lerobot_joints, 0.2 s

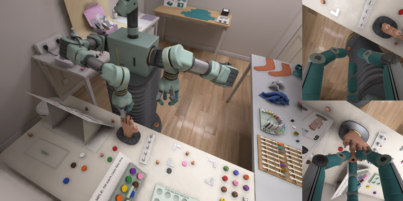R joints 112 -11 -98 77 -95 101 147, 414 159 234, -4 0 -100, 5 100 0, 13, tips 0 -14 146, 14 7 146, -12 7 146. L joints 124 69 -88 123 -117 144 -29, 325 342 322, 0 0 -100, 84 -54 0, 26, tips 0 20 146, 18 -11 146, -18 -10 146. Torso joints 315. Base. Camera 806 450 844, -64 -24 -73, -41 91 6
{"right_j1.pos": 112.4, "right_j2.pos": -10.8, "right_j3.pos": -97.8, "right_j4.pos": 77.5, "right_j5.pos": -95.0, "right_j6.pos": 100.6, "right_j7.pos": 147.2, "right_grip.pos": 9, "right_thumb_x.pos": 0.0, "right_thumb_y.pos": -13.7, "right_thumb_z.pos": 145.6, "right_index_x.pos": 13.5, "right_index_y.pos": 7.3, "right_index_z.pos": 145.7, "right_middle_x.pos": -11.8, "right_middle_y.pos": 7.2, "right_middle_z.pos": 145.9, "left_j1.pos": 123.6, "left_j2.pos": 69.1, "left_j3.pos": -87.5, "left_j4.pos": 123.4, "left_j5.pos": -116.7, "left_j6.pos": 143.6, "left_j7.pos": -29.1, "left_grip.pos": 18, "left_thumb_x.pos": 0.0, "left_thumb_y.pos": 20.4, "left_thumb_z.pos": 146.2, "left_index_x.pos": 18.5, "left_index_y.pos": -10.7, "left_index_z.pos": 146.2, "left_middle_x.pos": -18.3, "left_middle_y.pos": -10.5, "left_middle_z.pos": 146.3, "t1.pos": 315.1, "forward.pos": 0.0, "left.pos": 0.0, "turn_left.pos": 0.0}

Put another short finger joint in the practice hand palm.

{"right_j1.pos": 111.9, "right_j2.pos": -10.8, "right_j3.pos": -98.0, "right_j4.pos": 77.9, "right_j5.pos": -95.3, "right_j6.pos": 100.1, "right_j7.pos": 147.8, "right_grip.pos": 0, "right_thumb_x.pos": 0.0, "right_thumb_y.pos": -7.7, "right_thumb_z.pos": 142.8, "right_index_x.pos": 3.3, "right_index_y.pos": 2.8, "right_index_z.pos": 140.2, "right_middle_x.pos": -2.0, "right_middle_y.pos": 2.8, "right_middle_z.pos": 140.8, "left_j1.pos": 123.6, "left_j2.pos": 69.1, "left_j3.pos": -87.5, "left_j4.pos": 123.4, "left_j5.pos": -116.7, "left_j6.pos": 143.6, "left_j7.pos": -29.1, "left_grip.pos": 18, "left_thumb_x.pos": 0.0, "left_thumb_y.pos": 20.5, "left_thumb_z.pos": 146.2, "left_index_x.pos": 18.6, "left_index_y.pos": -10.7, "left_index_z.pos": 146.2, "left_middle_x.pos": -17.7, "left_middle_y.pos": -10.8, "left_middle_z.pos": 146.3, "t1.pos": 315.1, "forward.pos": 0.0, "left.pos": 0.0, "turn_left.pos": 0.0}
